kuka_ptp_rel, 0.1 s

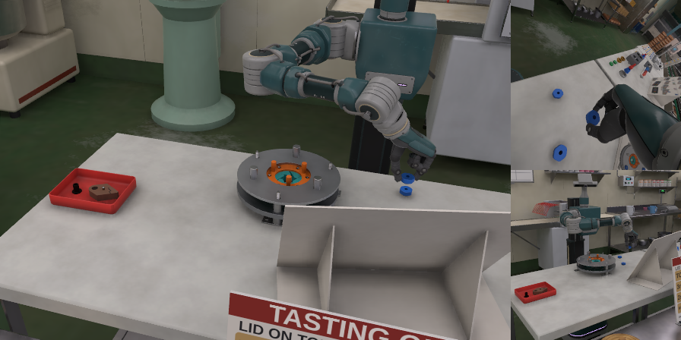R joints 90 22 -84 87 118 -71 -53, 487 92 118, 1 1 -100, -40 92 0, 15, tips 15 25 124, 15 67 125, 6 45 63, -10 41 57, -22 41 51. Torso joints 633. Base. Camera 1509 13 718, -82 -22 -52, -27 96 2

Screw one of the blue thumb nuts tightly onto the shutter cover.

PTP_REL {A1 -0.06, A2 1.59, A3 1.38, A4 0.45, A5 1.77, A6 -4.90, A7 -5.01}
GRIP(0.6)
SET_thumb({thumb_x 0.4, thumb_y 1.4, thumb_z -0.4})
SET_ring({ring_x -0.2, ring_y 1.4, ring_z -0.4})
